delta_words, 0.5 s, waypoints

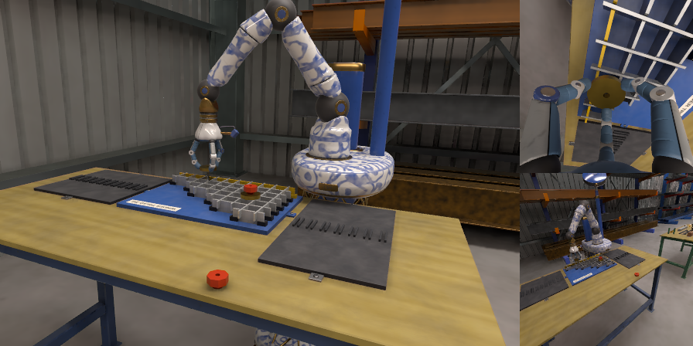R -169 266 1201, 0 100 0, -60 0 -80, 51, tips 0 -34 146, 27 16 146, -30 17 146. Base. Camera 1207, 1 23 97, 100 -3 0

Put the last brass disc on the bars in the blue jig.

R down 7 near 2 close 15t500509497i487494496m515492495 B500500500
